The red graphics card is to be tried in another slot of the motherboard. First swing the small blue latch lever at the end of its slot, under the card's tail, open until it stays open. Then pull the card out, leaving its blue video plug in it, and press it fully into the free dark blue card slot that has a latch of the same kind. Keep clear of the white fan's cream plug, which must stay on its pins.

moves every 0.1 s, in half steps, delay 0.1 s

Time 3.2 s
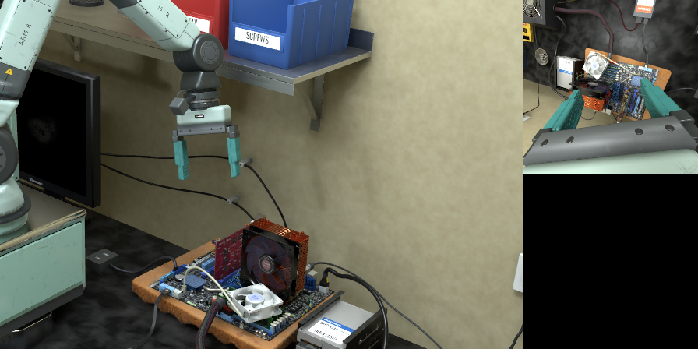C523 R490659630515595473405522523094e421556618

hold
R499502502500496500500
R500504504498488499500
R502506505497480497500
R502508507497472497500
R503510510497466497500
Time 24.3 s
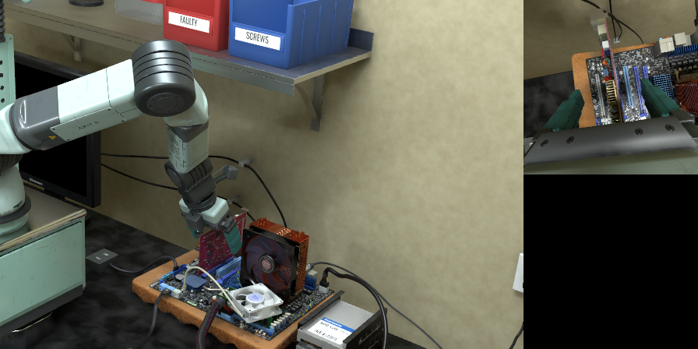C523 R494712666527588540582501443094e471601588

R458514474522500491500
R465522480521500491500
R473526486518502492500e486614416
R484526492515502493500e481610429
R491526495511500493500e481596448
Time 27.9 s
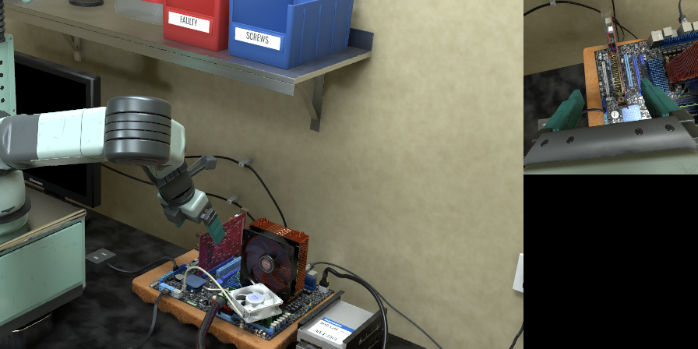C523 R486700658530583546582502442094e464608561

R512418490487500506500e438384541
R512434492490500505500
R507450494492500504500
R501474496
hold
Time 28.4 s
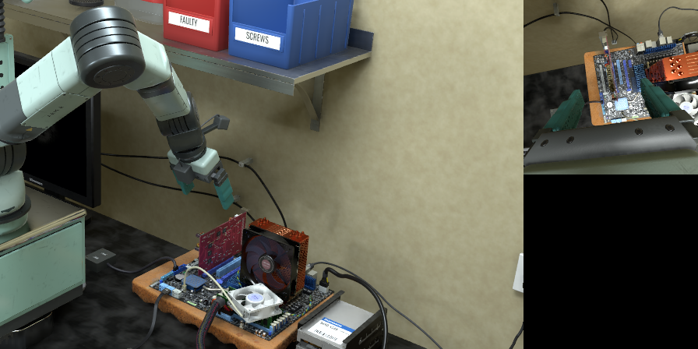C523 R489680655527589538582500442094e451582569

hold
hold
hold
hold
hold
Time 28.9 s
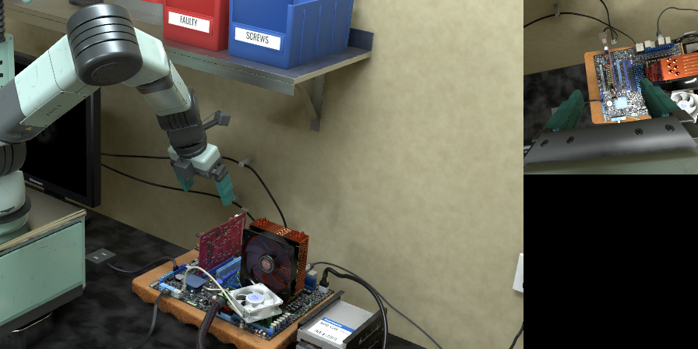C523 R489679655526589537582500442094e451582569

hold
hold
hold
hold
hold
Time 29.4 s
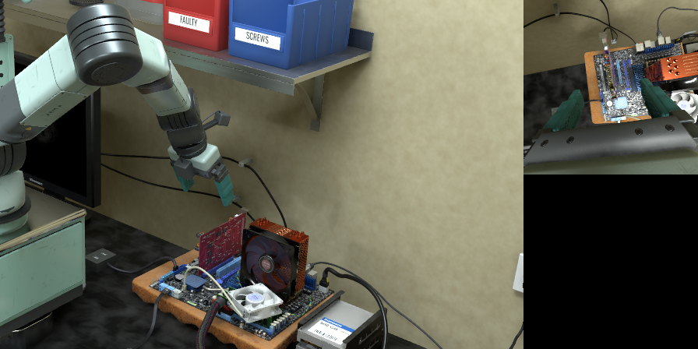C523 R489679655526589537582500442094e451582569

done
